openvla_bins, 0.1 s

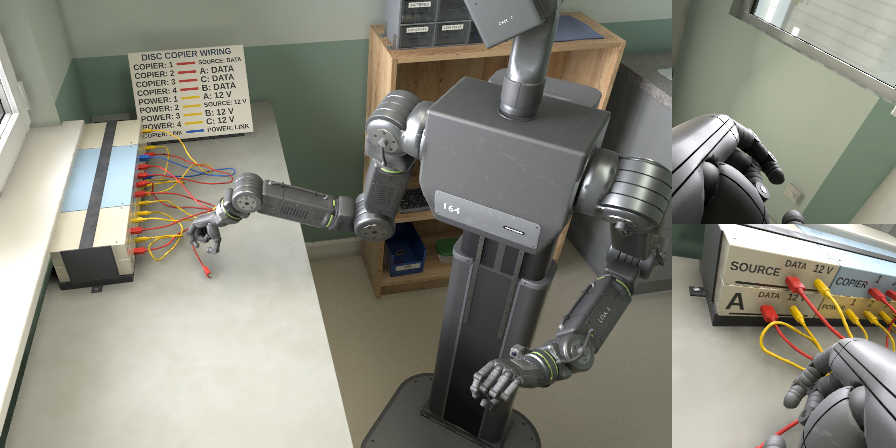R -315 63 1414, -18 92 35, -85 -33 41, 13, tips 14 21 91, 14 57 92, 5 36 62, -9 34 55, -18 32 50. L 237 300 998, -68 73 -13, 53 60 59, 13, tips 14 -21 90, 14 -57 92, 5 -36 62, -8 -34 56, -18 -33 50. Base. Camera 1783, 1 -79 -62

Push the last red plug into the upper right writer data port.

127 128 129 128 117 120 42 128 128 128 128 128 128 128 128 128 128 128 128 128 128 128 128 128 128 128 128 128 41 128 128 128 128 128 128 128 128 128 128 128 128 128 128 128 128 128 128
